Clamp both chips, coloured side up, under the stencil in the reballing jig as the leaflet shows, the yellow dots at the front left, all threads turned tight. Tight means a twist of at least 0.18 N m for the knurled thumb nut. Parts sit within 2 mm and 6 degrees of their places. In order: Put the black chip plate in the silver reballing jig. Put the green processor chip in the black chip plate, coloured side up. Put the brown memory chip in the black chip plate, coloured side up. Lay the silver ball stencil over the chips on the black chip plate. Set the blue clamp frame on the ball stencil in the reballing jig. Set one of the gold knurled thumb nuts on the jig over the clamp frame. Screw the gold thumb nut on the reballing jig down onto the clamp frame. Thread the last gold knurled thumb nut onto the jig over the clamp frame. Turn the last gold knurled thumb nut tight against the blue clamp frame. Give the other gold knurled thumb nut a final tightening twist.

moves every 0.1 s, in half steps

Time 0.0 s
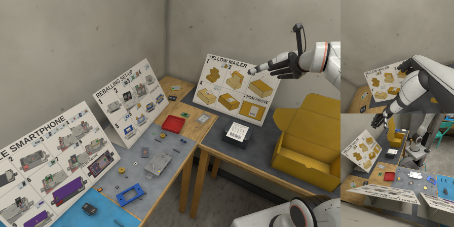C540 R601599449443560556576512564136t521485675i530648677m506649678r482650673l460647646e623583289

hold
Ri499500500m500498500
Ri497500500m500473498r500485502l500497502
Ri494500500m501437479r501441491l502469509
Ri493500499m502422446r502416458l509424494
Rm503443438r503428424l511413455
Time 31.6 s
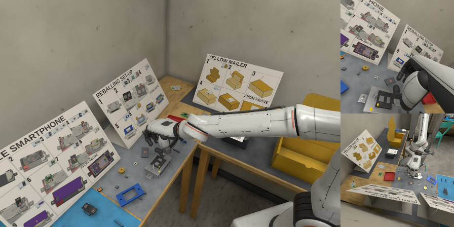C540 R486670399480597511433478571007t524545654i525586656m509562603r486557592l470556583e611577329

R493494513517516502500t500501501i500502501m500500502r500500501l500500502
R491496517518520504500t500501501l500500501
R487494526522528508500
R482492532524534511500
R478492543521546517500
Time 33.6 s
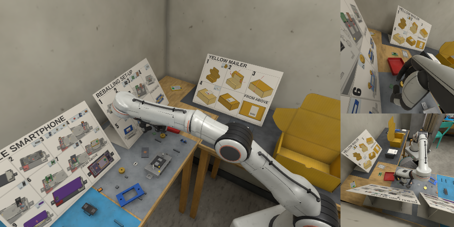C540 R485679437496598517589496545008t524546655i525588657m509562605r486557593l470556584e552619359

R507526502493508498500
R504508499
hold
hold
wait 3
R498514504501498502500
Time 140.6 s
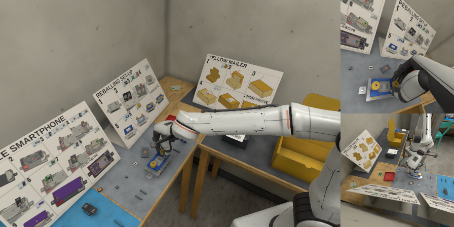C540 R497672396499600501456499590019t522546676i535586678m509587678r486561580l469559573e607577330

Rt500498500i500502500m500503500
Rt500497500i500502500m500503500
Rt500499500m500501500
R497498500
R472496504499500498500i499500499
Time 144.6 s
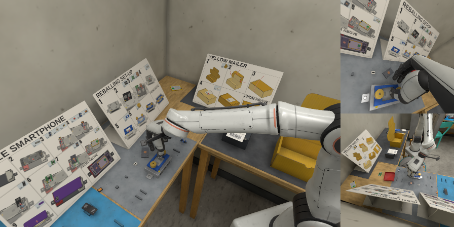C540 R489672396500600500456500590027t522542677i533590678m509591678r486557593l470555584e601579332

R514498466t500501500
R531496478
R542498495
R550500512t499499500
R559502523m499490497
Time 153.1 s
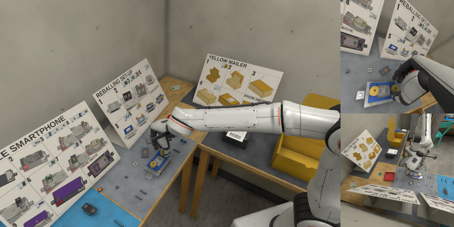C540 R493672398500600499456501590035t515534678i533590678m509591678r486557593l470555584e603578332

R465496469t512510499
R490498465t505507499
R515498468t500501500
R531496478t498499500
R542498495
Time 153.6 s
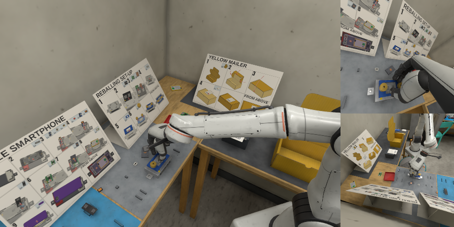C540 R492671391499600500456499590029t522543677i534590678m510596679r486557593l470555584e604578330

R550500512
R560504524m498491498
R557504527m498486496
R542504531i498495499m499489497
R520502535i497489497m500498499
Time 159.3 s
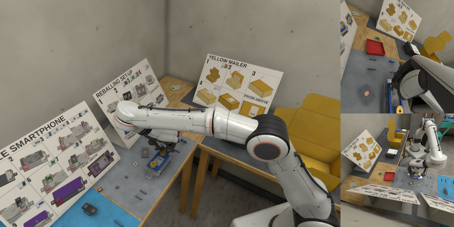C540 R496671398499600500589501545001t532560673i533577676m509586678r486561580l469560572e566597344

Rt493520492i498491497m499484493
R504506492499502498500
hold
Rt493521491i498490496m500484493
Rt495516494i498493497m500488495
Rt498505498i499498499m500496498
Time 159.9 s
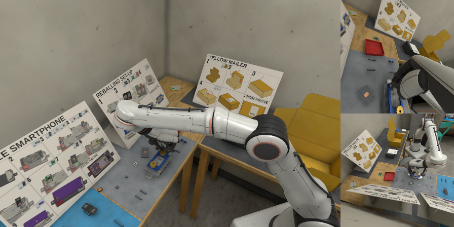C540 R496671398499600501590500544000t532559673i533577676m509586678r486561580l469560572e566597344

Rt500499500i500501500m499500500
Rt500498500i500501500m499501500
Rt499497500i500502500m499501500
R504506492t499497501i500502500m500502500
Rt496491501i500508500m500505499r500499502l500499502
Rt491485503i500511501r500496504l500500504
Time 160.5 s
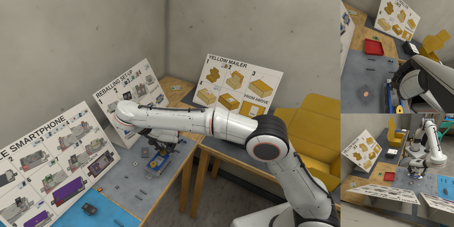C540 R496671398499600501590500543006t534558673i533581676m508589678r486560580l469559573e566597344

Rt487481504i500512502m501502500r500497508l500498505
Rt485482504i501507502r500499506l501497508
Rt490490502i501501501r500500504
Rt498500500m500499500r500500503l501500504
Rt502505500r500500503l501500502
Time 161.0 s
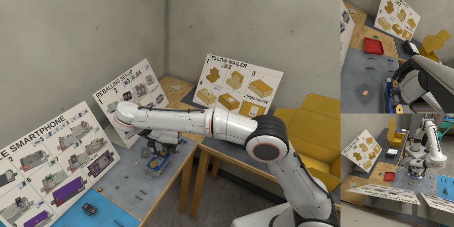C540 R496672397500600500590500544033t518537677i534591678m509591678r486557588l469556582e566597344

Rr500500503l501500502
Rt502503500r500500503
R502496499500498500500r500500503l500499501
R499482496500492500500l500499501
R497468490500484500500r500500502
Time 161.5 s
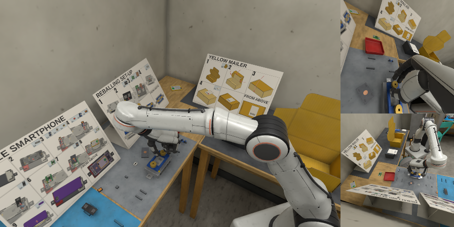C540 R496672397500600500589500545027t521542677i534591678m509591678r486557593l470556584e566597343

R491472479500464500500
R484488470500446500500
R480496462501436502500
R479498460501432502500
R481496459500430503500
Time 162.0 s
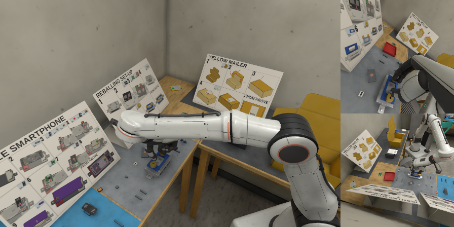C540 R492668390500600500562500579027t521542677i534591678m509591678r486557594l469555585e576588335

R480498462500434503500
R483506465500442503500
R485514471500452503500
R492520483500472503500
R499520493501488502500
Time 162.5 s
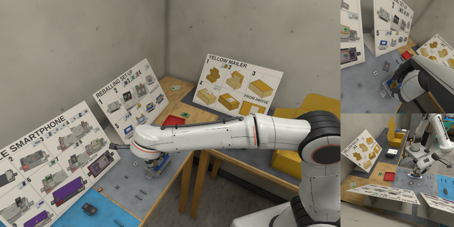C540 R486670381500600500512500599027t521542677i534590678m509591678r486557594l469555585e587583330

R502514499
R503504500498500501500
hold
R503498500
Rt500503500i500497500m500497500
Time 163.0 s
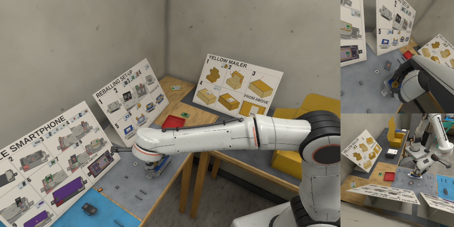C540 R486672381500600499511501599027t521542677i534590678m509591678r486557594l469555585e587583330

Rt500505500i500495500m500495500
Rt500505500i500495500m500495500
Rt500505500i500495500m500495500
Rt500500499i500494500m500499500
Rt501511496i499495498m500495497r500500498l501500499
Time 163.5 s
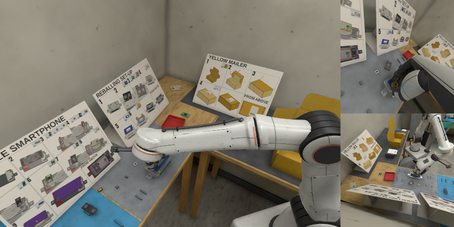C540 R486672381500600499511501599018t521546677i535585679m509586679r486557594l469555585e587583330

Rt502523492i498490496m499489495r500500496l501501496
Rt503529490i497488495m499487494r500500496
Rt502522493i498490497m499490496r500500496l501501496
Rr500500496l501501496
Rr500500496
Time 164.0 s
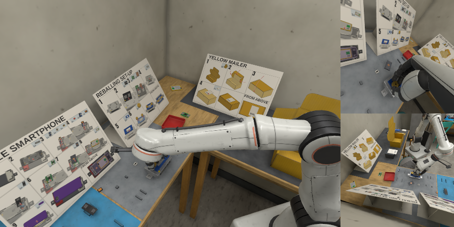C540 R486672381500600499511501599015t521548676i534584678m508585678r486557588l470557579e587583330

Rr500501496l500501497
Rr500501496l500501497
hold
Rr499501496l500501497
hold
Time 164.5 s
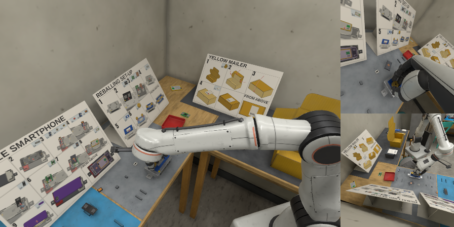C540 R486672381500600499511501599015t521548676i534584678m508585678r486558582l470558574e587583330

hold
Rr500502498l500501498
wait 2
R501498502500522500500
R501498502500542500500
R501498502502550499500t503524492i497489496m500489495r499501499
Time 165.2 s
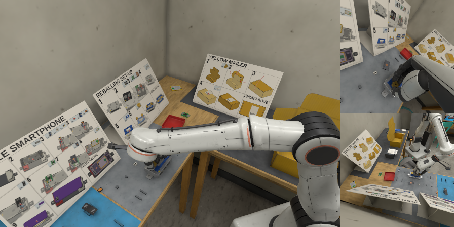C540 R486672381499600499525501597015t519548676i534583678m508586678r486560580l469560572e583584331

R503498500502552499500t506528490i497488495m500487494
R504498502500552500500t508530489i497487495m499485493
R504498502499546498500m499485493r500501500
R503498500499528498500t511530489
Rt512530489
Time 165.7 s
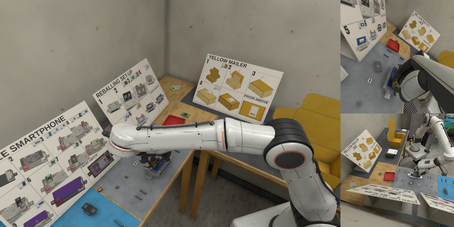C540 R486672381499600500561501579013t515549675i534582677m508586678r486561579l469560572e571591334

hold
hold
R506498501500528500500t514530489
R506498501500550500500
R504504499500538497500t510527490
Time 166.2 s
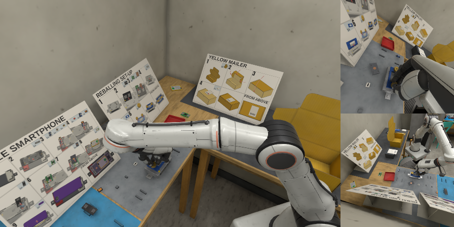C540 R486671381498600500575501566002t522557673i533578676m508584677r486561579l469560572e567594335

Rt503520492
hold
Rt504522491i498492497m499486494
Rt504521492l500500501
Rt503513496i499497499m500491496r500499502l501499502
Rt502497500i500507501m501500499r500498506l502497508
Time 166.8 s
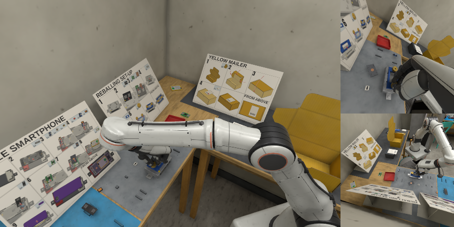C540 R486671381499600500579500562002t520558674i533577676m508584677r486560581l469559573e564596336

Rt501486503i501513502m501506501r500495510l501498508
Rt501483503i501514502m500507501r500497511l500498505
Rt501481504i501512502m500508501r500499507l500499502
Rt501479505i500503501m500503501r500501504l500500502
Rt501478505l501500502
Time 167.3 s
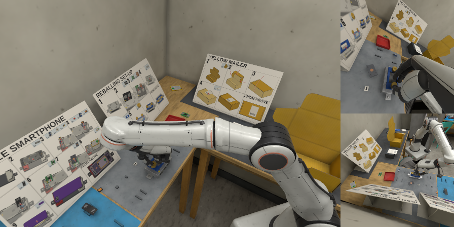C540 R487671382499600500579500561018t521553673i534593678m509592678r486557592l469556581e565596336

Rt501477505i500498500m500499500r500500501l501500502
R502504499500500500500t500497501l500500502
Rt499507499l500500502
Rt499510499l500499502
hold
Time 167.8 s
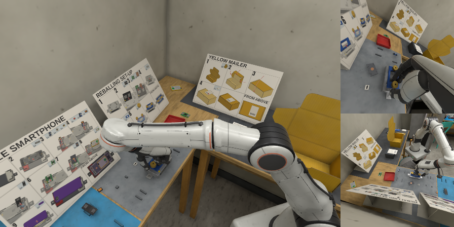C540 R486672381500600500579500561030t521539677i534591678m509591678r486557594l469556584e564597336

R503498500500494500500t500503499l501499501
R503500500500468500500
R503500500500442500500
R503496498501430502500
R502496499500426503500
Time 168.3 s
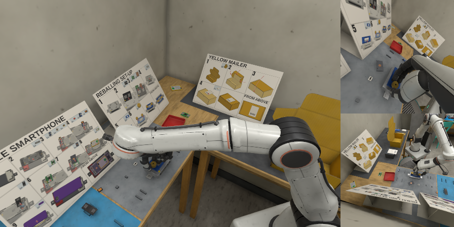C540 R486673381500600500546500589027t521542676i534591678m509591678r486557594l470555585e574589333

R502498499500426503500
R502498499501430502500
R503498498501458502500
hold
R502498499501498502500
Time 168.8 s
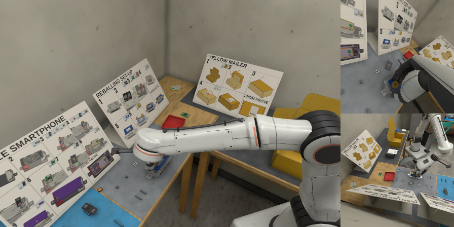C540 R486673381500600500507500600027t521542676i534591678m509591678r486557594l470555585e588582330

hold
hold
Rt500503500i500496500m500496500
Rt500504500i500495500m500495500
Rt500504500i500495500m500495500
Rt500504500i500495500m500495500
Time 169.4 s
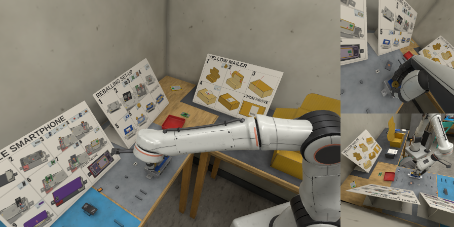C540 R486673381500600500507500600020t521545677i534587678m509587678r486557594l470555585e588582330

Rt500499500i500494500m500499500
Rt500502499i500498499m500498499
Rt501515495i498494497m500493496r500500497l500501498
Rt503527491i497489495m499488494r500500496l501500496
Ri498488496m499488495r500500496l501501496
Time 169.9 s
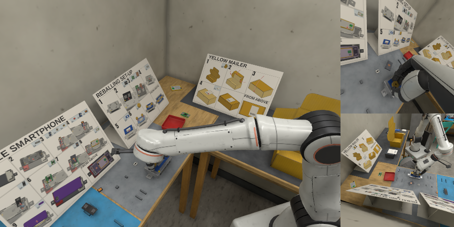C540 R486673381500600500507500600016t522547676i533584678m509585677r486557591l470556583e588582330

Rt502521494i499490497m499490496r500500496l501501496
Rt502520494r500500496l501501496
Rr500500496
Rr500501496l500501497
R501498502498506501500r500501496l500501497
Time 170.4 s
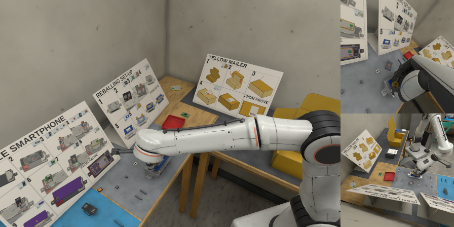C540 R486673381500600500507500600015t522548676i534584678m508585677r486557585l470557577e588582330

R501498502498526501500
R501498502500544500500r499501496l500501497
R501498502502550499500t503523492i497489496m500489495
R503498500500550500500t506526491i497489496m500487495r499502498l500501498
R503498500499552498500t508529489i497488495m499485493r500502499l500501499
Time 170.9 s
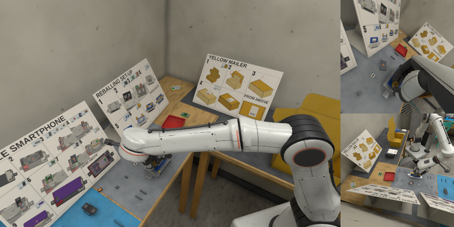C540 R486673381499600500542500591015t517548676i534583677m509585678r486559580l469559573e578587332

R503498500499552498500t510529489r500502499
R503498500499552498500i497487495r500502499
R506498501499544498500t513529489
R507498499499526498500
R506498498
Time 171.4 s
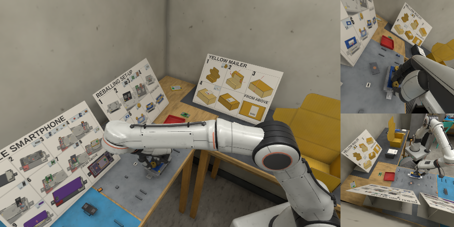C540 R486673381500600500574500568014t517548675i534582677m508585678r486561580l469560572e566595335

hold
hold
R503498500500518500500
R504498502500536500500
R504500502500542500500
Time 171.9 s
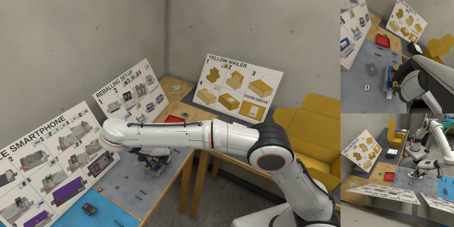C540 R486672381499600500582500557013t517549675i534583677m508584677r486561580l469560572e563598337

R504500502499540498500t513529489i496486495m500487494
R503500500499526498500
hold
Rt516529489i496485494
hold
Rt513522493i497489496m500490496
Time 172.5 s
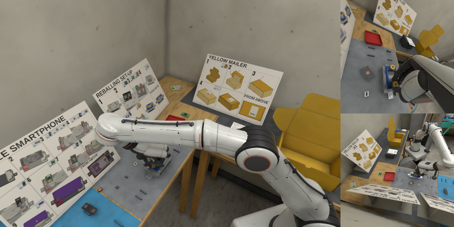C540 R486673381500600500591500541013t515549675i534583677m508584677r486561580l469560572e559602339

Rt505508498i499496499m500496499
Rt500499500i500501500m500501500
Rt500499500i500502500m500501500
Rt501499500i500502500m500502500
R503498500t501498500i500502500m500502500
R503498500t501497500i500503500m500504500
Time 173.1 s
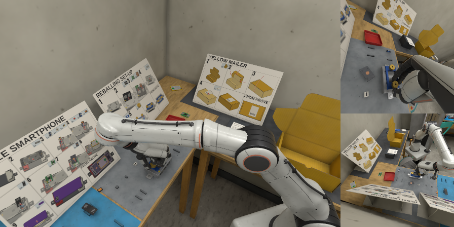C540 R486673381500600500591500541020t514545675i534587678m508587677r486561580l469560572e559602339

Rt501497500
Rm500501500
Rt503499500i500501500m500501500r500497504l500500503
Rt504499501i499501500m501501500r500497509l501497507
Rt505499501r500499507l500498505
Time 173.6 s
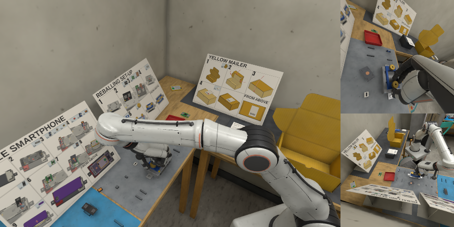C540 R486673381500600500591500541026t518543676i534589678m508590677r486558586l469558577e559602339

Ri499501500r500499504l501497507
Rr500500503l501499505
Rt501500500l501498504
R503494500t501497500i500504500m500504500r500500503l501500503
R503474500t501491500i500509500m500509500r500500503
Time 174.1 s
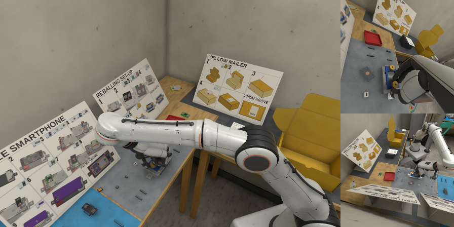C540 R486672381500600500591500540030t521541676i533592678m509592677r486558591l470555584e559602339

R504450499501500502500t500486500i500514500m500514500r500500503
R511430494506500511500t500487500i500513500m500513500l500500501
R518422491509500518500r500499502
R529424488511500524500
R535434483514500527500
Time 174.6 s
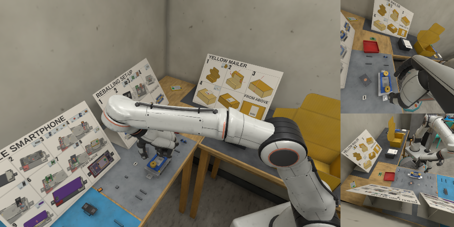C540 R490653380485599507591511541059t521526676i533607678m509607678r486557594l470556585e570592336

R543444477515500526500
R549450474513500523500
R549456474512500521500
R547466478509502518500
R538476483507502515500
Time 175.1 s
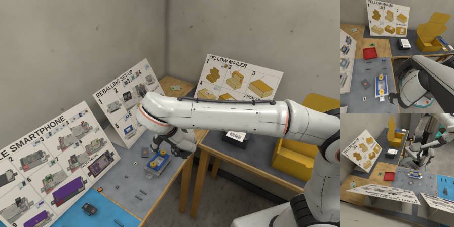C540 R501642374464592518587526543059t521526676i533607678m509607678r486557594l470556585e596579328

R526482487506500511500
R513490494504500505500
hold
hold
hold
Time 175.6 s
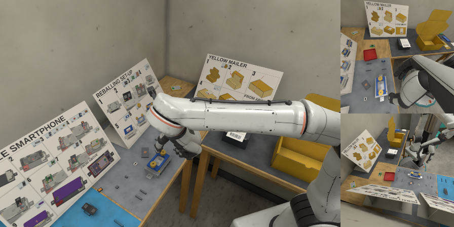C540 R502640373461590520586528543059t521526676i533607678m509607678r486557594l470556585e603578327

hold
hold
hold
hold
hold
